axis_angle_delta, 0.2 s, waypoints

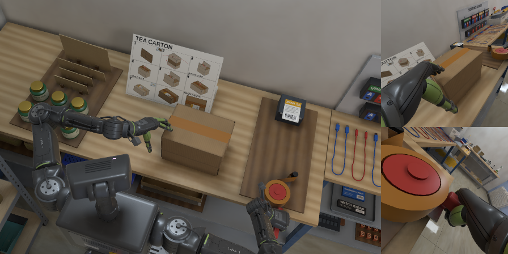R 319 -590 -21, 6 -10 -99, 17 -98 11, 0, tips 9 56 108, 20 35 77, 6 38 76, -8 26 74, -19 26 73. L 403 -37 223, 4 -45 -89, -88 41 -25, 96, tips 15 12 123, 21 -104 125, 4 -106 125, -13 -107 122, -28 -104 102. Base. Camera -322 -289 1582, 51 10 -85, 29 -95 7

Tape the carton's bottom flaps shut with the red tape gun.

right position: 0.0 0.0 0.2; rotation: 0.27 -0.96 -0.04 0.6; thumb: 0.2 1.8 -1.3; index: 0.0 -0.2 -0.7; middle: 0.1 -0.1 -0.8; ring: 0.0 0.0 -0.4; little: 0.2 0.0 -0.5
left position: 0.0 4.5 -1.2; rotation: -0.49 0.72 -0.50 8.0; thumb: 0.0 0.0 0.0; index: 0.0 -0.2 -0.1; middle: 0.0 0.0 0.0; little: 0.0 0.0 0.0
base: 0.0 0.0 0.0
